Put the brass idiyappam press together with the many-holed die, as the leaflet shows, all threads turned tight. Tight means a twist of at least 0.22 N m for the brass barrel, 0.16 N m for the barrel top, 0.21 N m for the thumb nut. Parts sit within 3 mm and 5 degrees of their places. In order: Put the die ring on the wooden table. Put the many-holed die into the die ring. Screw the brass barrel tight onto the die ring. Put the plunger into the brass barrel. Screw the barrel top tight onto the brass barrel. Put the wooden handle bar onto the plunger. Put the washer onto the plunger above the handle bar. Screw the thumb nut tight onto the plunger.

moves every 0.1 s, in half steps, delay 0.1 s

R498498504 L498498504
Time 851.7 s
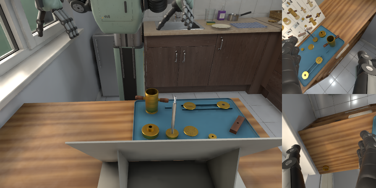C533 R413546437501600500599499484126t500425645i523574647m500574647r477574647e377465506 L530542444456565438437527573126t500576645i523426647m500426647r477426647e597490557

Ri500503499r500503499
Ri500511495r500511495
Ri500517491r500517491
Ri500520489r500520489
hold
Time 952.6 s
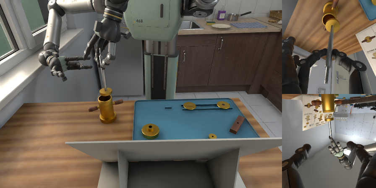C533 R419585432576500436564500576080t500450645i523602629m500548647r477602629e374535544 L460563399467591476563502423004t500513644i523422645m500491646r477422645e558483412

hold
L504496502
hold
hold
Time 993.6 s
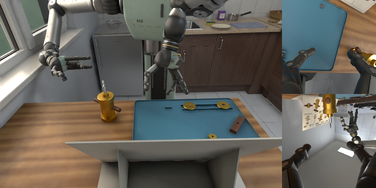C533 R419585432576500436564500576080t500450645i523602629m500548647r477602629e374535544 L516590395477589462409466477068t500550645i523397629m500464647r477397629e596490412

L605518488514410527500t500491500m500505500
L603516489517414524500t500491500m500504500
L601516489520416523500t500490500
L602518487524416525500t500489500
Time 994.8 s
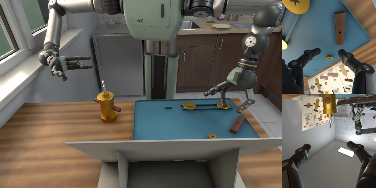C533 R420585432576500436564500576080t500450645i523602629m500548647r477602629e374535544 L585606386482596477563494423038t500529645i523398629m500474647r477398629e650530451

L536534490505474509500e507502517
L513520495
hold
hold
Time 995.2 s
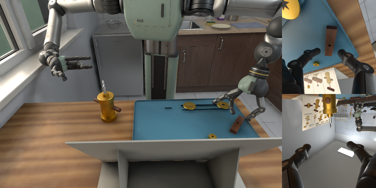C533 R420585432576500436564500576080t500450645i523602629m500548647r477602629e374535544 L591612384480595478575501434038t500529645i523398629m500473647r477398629e652533458

L499496502500500500500
hold
hold
hold
hold
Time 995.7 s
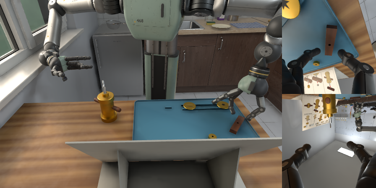C533 R420585432576500436564500576080t500450645i523602629m500548647r477602629e374535544 L591611384480595478575500434038t500529645i523398629m500473647r477398629e652533457

hold
L499498502
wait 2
L499500502
hold
L499506502
L500522500
L498532499500502500500
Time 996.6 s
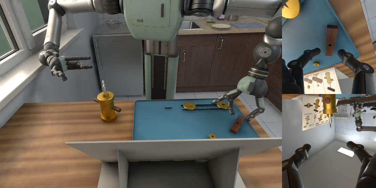C533 R420585432576500436564500576080t500450645i523602629m500548647r477602629e374535544 L591613384480595478575500434038t500529645i523398629m500473647r477398629e652533457

L495536496
L494530495
L497522496
L498510499
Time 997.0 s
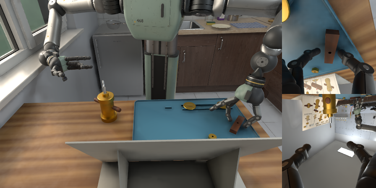C533 R420585432576500436564500576080t500450645i523602629m500548647r477602629e374535544 L590620383480595478574501433038t500529645i523398629m500473647r477398629e651532454

hold
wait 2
Lt500499500m500502500
Lt500496500m500505500
hold
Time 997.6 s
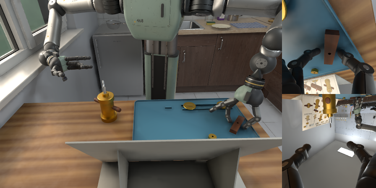C533 R420585432576500436564500576080t500450645i523602629m500548647r477602629e374535544 L590621382480595478575500433037t500529645i523398629m500474647r477398629e650532453

Lt500496500m500505500
Lt500496500m500505500
Lt500496500m500505500
Lt500496500m500505500
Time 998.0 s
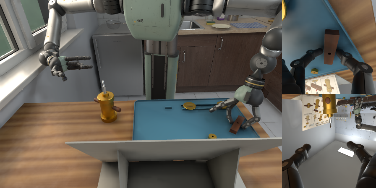C533 R420585432576500436564500576080t500450645i523602629m500548647r477602629e374535544 L590621382480595478575500433028t500526645i523398629m500480647r477398629e650532453

Lt500496500m500505500
Lt500496500m500505500
Lt500496500m500502500
Lt500498499i500500501m500504498
Lt500495498i500502502m500509496r500504504
L500498504t500492497i500506505m500514494r500506505
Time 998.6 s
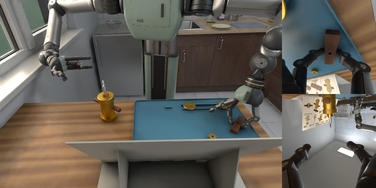C533 R420585432576500436564500576080t500450645i523602629m500548647r477602629e374535544 L590621382480595478574500433021t500523645i523397629m500484647r477398629e650532453

L496484505i500506505m500512495
L489466504t500493498i500506505m500510497r500506505
L465450508t500496499i500506505m500505498r500506505
L438442510500502500500t500497499i500507505m500504499r500507505
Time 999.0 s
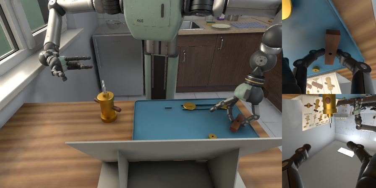C533 R420585432576500436564500576080t500450645i523602629m500548647r477602629e374535544 L588618383480595478574500433019t500523644i523403634m500485646r477404634e651532454

L419444512i500507505r500502502
L413450516500502500500r500499499
L410452517502504501500i500503502r500499499
L410454517
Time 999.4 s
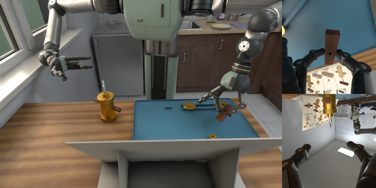C533 R419585432576500436564500576080t500450645i523602629m500548647r477602629e374535544 L572606385480595478574500432020t500523644i523410639m500485646r477408638e646527444

L410456517500502500500
L407458518500504500500r500502501e442454432
L407460518502504501500e434452435
L405460517502504501500r500503501e424450437
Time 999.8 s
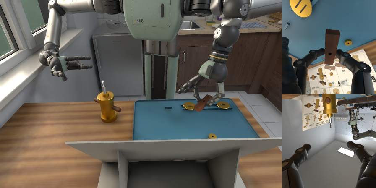C533 R420585432576500436564500576080t500450645i523602629m500548647r477602629e374535544 L552596388479595478572500431020t500523644i523412640m500485646r477409638e635518429

L406462515500504500500e419454441
L408462516500504500500e416456449
L410466517e415462455
L406464515501504503500e412462462
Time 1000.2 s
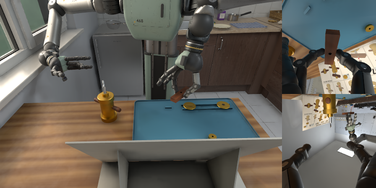C533 R419585432576500436564500576080t500450645i523602629m500548647r477602629e374535544 L530588391479596479570500429020t500523644i523412640m500485646r477412639e618507416

L406464515e406464468
L408466516500504500500e406464475
L406466515500504500500
L404466516499504502500
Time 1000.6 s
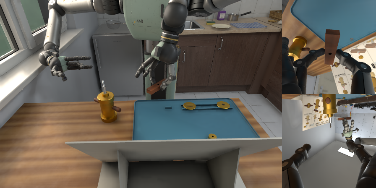C533 R419585432576500436564500576080t500450645i523602629m500548647r477602629e374535544 L509581394478595480569500427020t500523644i523412640m500485646r477412639e598499409

L406470515499504502500
L406472515
L406472515500502500500e405476503
L406474515500504500500e403480509
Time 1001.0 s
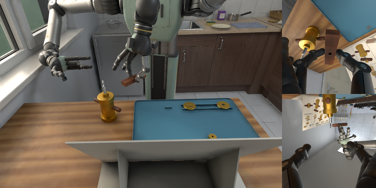C533 R419585432576500436564500576080t500450645i523602629m500548647r477602629e374535544 L487574397478595480567500426020t500523644i523412640m500485646r477412639e576493406

L405480514e403486513
L408490516499502502500
L430502511
L458514509r500500501
